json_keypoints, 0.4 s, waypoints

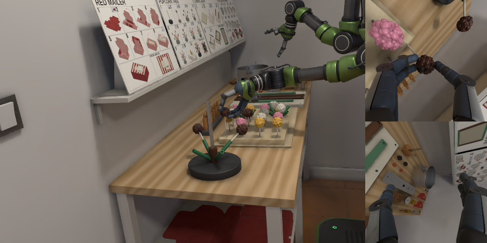R 458 -506 308, 68 -52 -52, 41 -31 86, 126, tips 0 -75 146, 12 74 147, -12 74 147. L 554 240 137, 70 25 -67, 45 57 69, 31, tips 0 24 144, 12 -24 146, -12 -24 146. Base. Camera 191 1496 507, 38 -88 -29, -92 -36 -12
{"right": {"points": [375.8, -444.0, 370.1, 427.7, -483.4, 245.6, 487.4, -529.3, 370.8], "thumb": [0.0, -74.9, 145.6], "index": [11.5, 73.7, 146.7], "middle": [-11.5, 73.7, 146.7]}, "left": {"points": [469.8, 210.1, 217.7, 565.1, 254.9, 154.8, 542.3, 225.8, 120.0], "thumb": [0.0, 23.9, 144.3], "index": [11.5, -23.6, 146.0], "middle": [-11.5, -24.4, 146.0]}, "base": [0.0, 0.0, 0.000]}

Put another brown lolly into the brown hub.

{"right": {"points": [375.9, -444.0, 370.2, 427.7, -483.3, 245.7, 487.5, -529.3, 370.7], "index": [11.5, 73.6, 146.8], "middle": [-11.5, 73.6, 146.8]}, "left": {"points": [517.1, 369.1, 294.0, 579.6, 398.4, 194.2, 559.7, 371.3, 180.4], "thumb": [0.0, 14.3, 141.5], "index": [11.5, -15.8, 144.0], "middle": [-11.5, -16.5, 144.1]}}
